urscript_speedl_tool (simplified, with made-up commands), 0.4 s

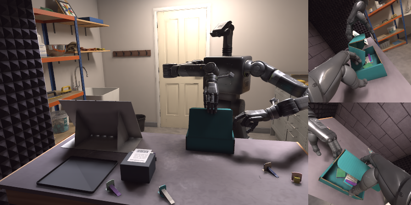R 301 316 1079, -2 100 -7, -24 -7 -97, 96, tips 15 -12 123, 21 105 124, 4 106 125, -13 107 122, -28 105 102. L 423 401 1007, -42 87 26, 89 45 -6, 57, tips 15 -11 124, 24 -83 125, 6 -83 125, -10 -40 66, -21 -40 59. Base. Camera 1414, -1 24 97, 100 4 0

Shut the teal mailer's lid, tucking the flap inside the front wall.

right: speedl(in_tool([0.000, 0.000, 0.000, 0.00, 0.00, 0.00]), a=5)
right: rq_move(0)
right: set_thumb([0.000, 0.000, 0.000])
right: set_index([-0.001, 0.003, 0.000])
right: set_middle([0.000, 0.000, 0.000])
right: set_ring([0.000, 0.000, 0.000])
right: set_little([0.000, 0.000, 0.000])
left: speedl(in_tool([0.000, 0.000, 0.000, 0.00, 0.00, 0.00]), a=5)
left: rq_move(103)
left: set_thumb([0.000, 0.000, 0.000])
left: set_index([0.000, 0.000, 0.000])
left: set_middle([0.000, 0.000, 0.000])
left: set_ring([0.000, 0.000, 0.000])
left: set_little([0.000, 0.000, 0.000])
set_base([0.000, 0.000, 0.000])
